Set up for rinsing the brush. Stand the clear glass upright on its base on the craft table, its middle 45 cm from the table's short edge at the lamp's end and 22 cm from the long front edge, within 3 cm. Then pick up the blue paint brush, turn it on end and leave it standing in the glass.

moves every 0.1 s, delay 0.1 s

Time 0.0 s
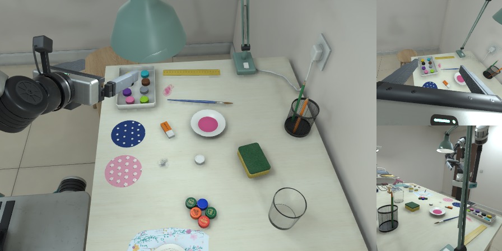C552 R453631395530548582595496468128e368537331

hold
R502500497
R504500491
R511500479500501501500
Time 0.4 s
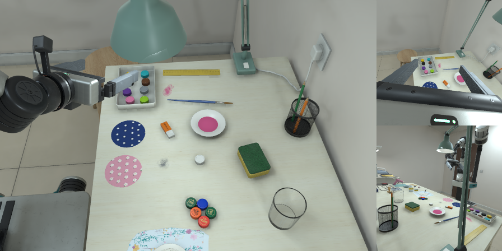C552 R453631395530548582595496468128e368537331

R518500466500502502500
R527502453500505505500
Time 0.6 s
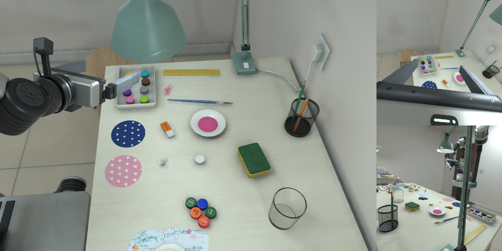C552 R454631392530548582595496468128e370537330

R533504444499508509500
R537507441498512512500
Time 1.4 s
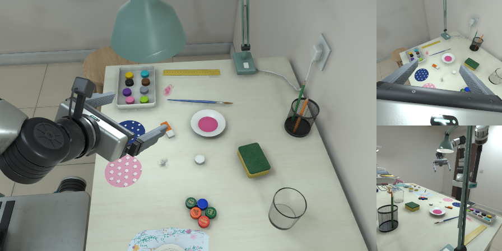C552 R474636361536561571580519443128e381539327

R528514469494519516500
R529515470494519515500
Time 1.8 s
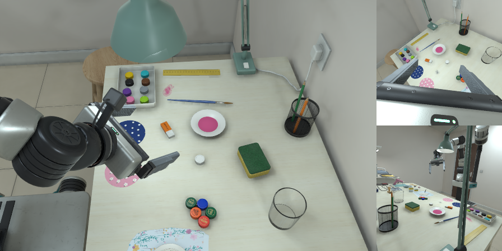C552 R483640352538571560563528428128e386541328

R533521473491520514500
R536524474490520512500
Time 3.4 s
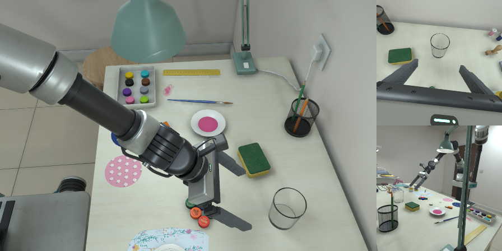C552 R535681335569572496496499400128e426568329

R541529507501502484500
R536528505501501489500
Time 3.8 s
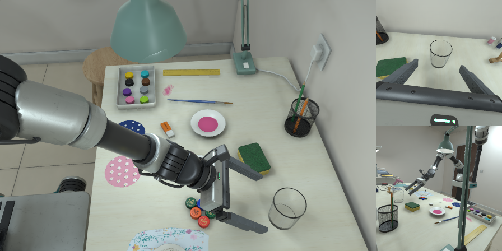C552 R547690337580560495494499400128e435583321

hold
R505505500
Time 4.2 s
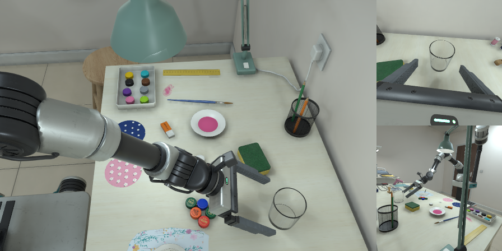C552 R550693337581559495494500400128e437586321

hold
hold
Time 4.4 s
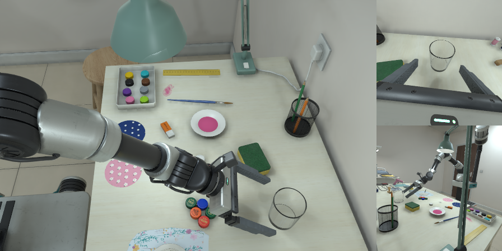C552 R550693337581559495494500400128e437586321

R504501499
R510503498
R520506497
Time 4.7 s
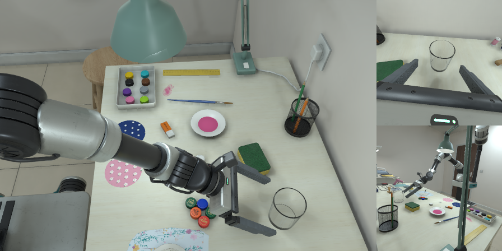C552 R551693337581559495494500400128e437587321

R528508497
R532508497
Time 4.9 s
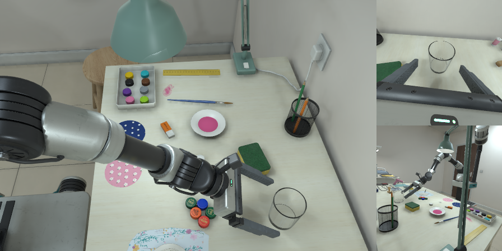C552 R555694336581559495494500400128e439590322

R532509497
R528508498500500500500
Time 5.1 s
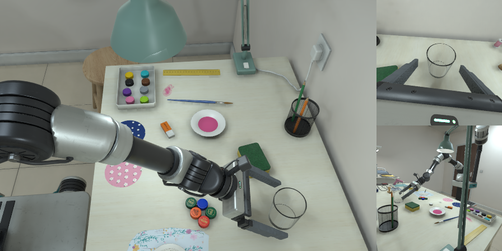C552 R560696336581559495494500400128e441594323

R524506499
R517504499
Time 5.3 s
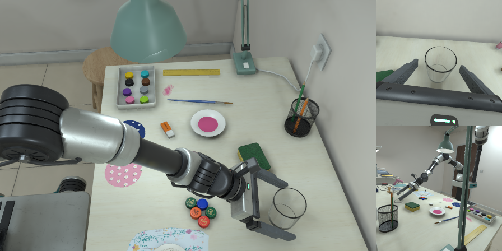C552 R564697335581559495494500400128e442597326

R512502500
hold
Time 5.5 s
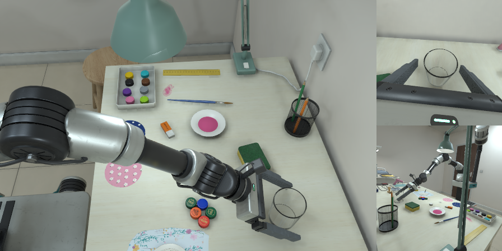C552 R567698335581559495494500400128e443599327

hold
hold
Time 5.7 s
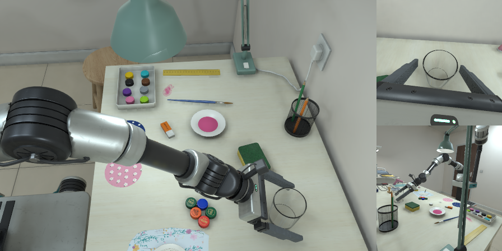C552 R567698335581559495494500400128e443600327

R501500500500500500460
R500500500500500500460
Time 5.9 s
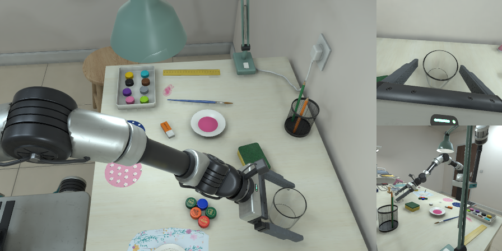C552 R567698335581559495494500400125e443600327

R500500500500500500460
R500501500500500500460
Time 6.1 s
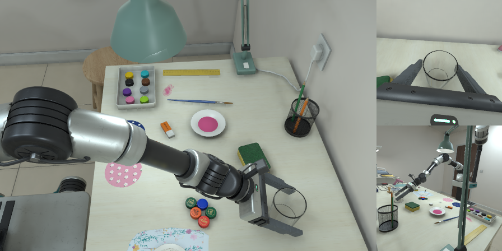C552 R567698335581559495494500400084e443600327

R500500500500500500460
R500500500500500500490
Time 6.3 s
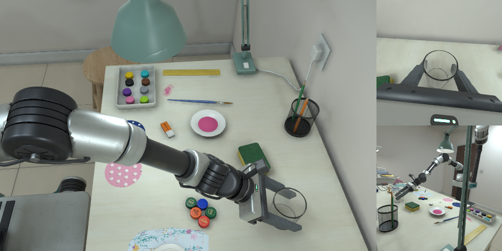C552 R567698335581559495494500400078e443600327

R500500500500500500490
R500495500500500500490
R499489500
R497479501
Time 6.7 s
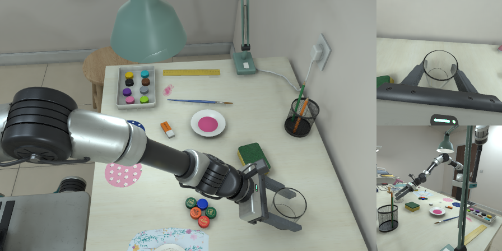C552 R567698335581559495494500400078e443599327

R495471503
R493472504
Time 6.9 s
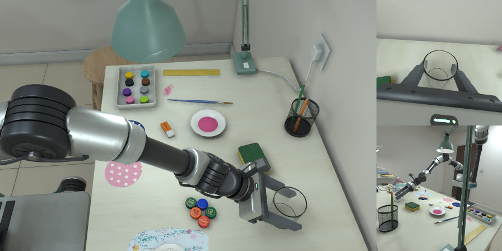C552 R567694336581559495494500400078e442596328

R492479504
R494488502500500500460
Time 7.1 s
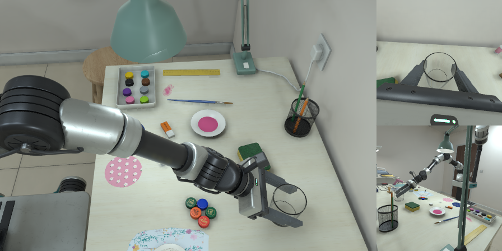C552 R566690336581559495494500400080e440592329

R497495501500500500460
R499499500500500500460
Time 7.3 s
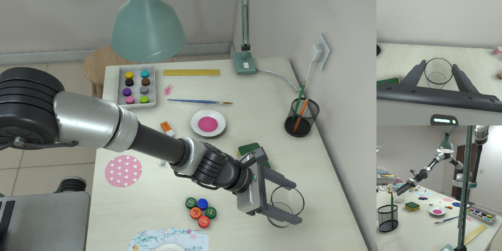C552 R565688337581559495494500400081e440591329

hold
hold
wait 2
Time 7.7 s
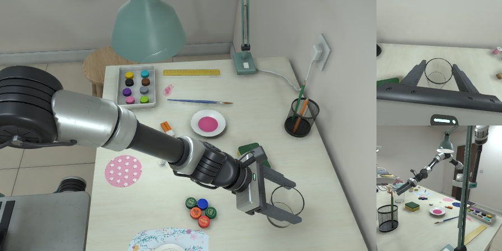C552 R565688337581559495494500400081e440591329

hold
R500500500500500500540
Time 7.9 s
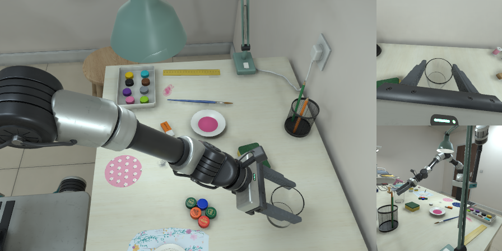C552 R565688337581559495494500400079e440591329

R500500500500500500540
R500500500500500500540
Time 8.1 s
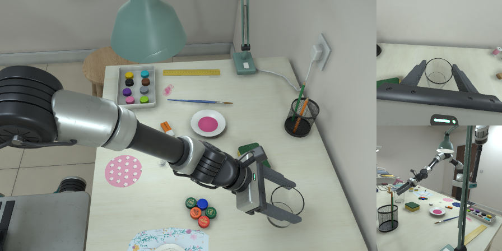C552 R565688337581559495494500400094e440591329

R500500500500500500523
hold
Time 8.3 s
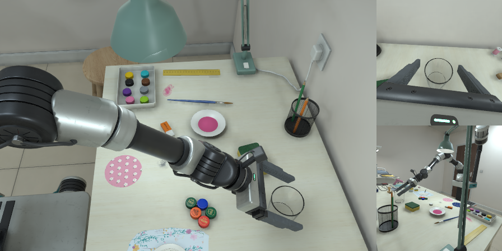C552 R565688337581559495494500400128e440591329

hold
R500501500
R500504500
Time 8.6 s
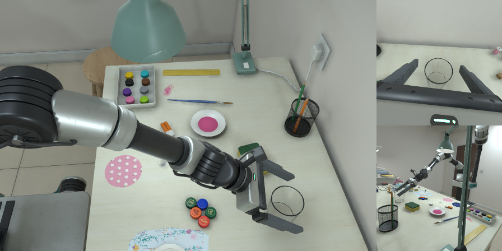C552 R565688337581559495494500400128e440591329

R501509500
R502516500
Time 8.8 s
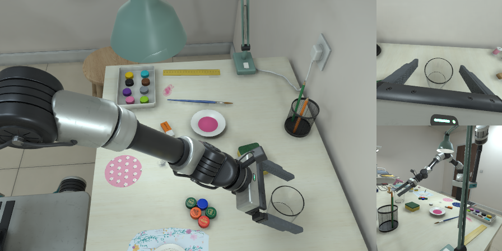C552 R565689337581559495494500400128e440592328

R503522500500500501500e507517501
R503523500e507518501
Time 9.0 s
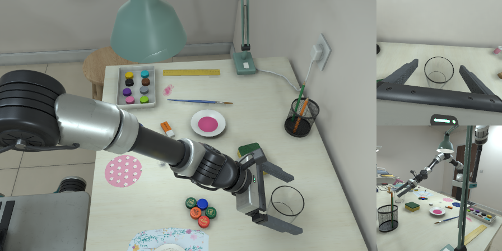C552 R565692337581559495494500400128e441594328

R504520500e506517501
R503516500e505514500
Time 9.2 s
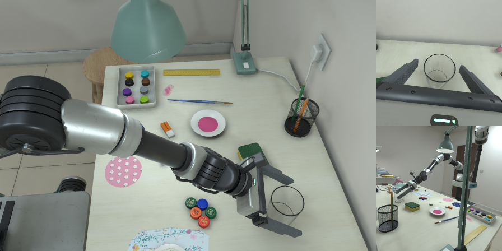C552 R566695337580559495494500400128e442597329

R503511500e503510499
Re502506499
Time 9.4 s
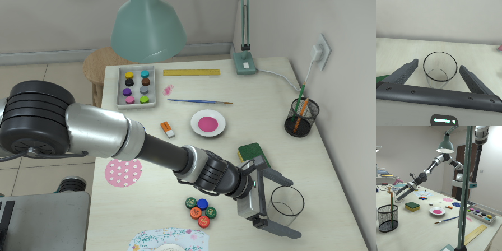C552 R566697337580559495494500400128e443599328

hold
hold
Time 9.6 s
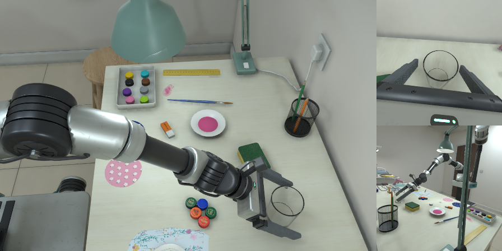C552 R566698337580559495494500400128e443599328

R500500499500500500460
R500500500500500500460
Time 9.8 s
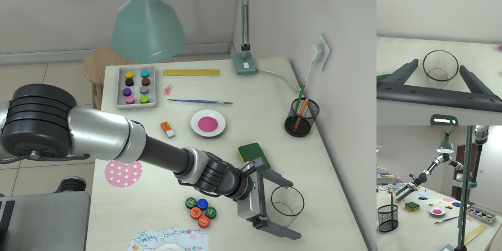C552 R566698337580559495494500400122e443599328

R500500500500500500460
R500500500500500500460
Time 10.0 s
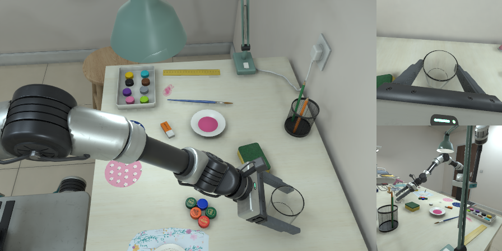C552 R566698337580559495494500400082e443599328

R500500500500500500460
R500500500500500500490
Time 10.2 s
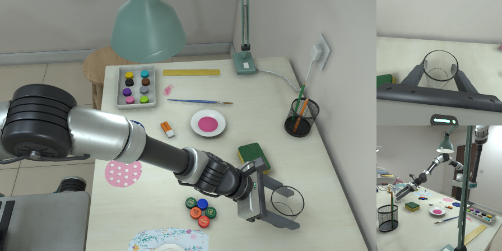C552 R566698337580559495494500400077e443599328

R500499500500500500490
R500495500500500500490
R499489500
R497479502
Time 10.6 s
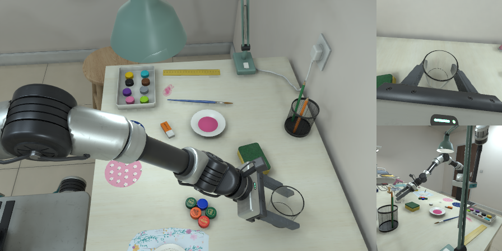C552 R566697337580560495494500400077e443599328

R494471503
R492473504e491475507
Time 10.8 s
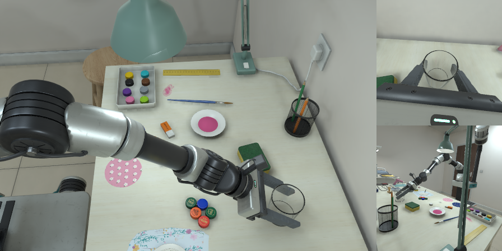C552 R566694337580559495494500400077e441595329

R493478504e492480506
R494487503e495488504
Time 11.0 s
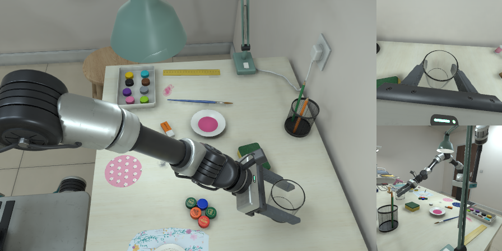C552 R565690338580559495494500400077e440592330

Re498494502
hold
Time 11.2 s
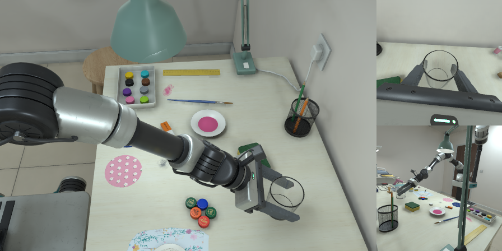C552 R564688338580559495494500400077e439590330

hold
hold
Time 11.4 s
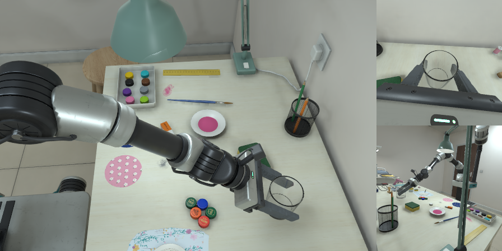C552 R564688338580559495494500400077e439590330

hold
R494498503
R487497507
R472494515500499500500
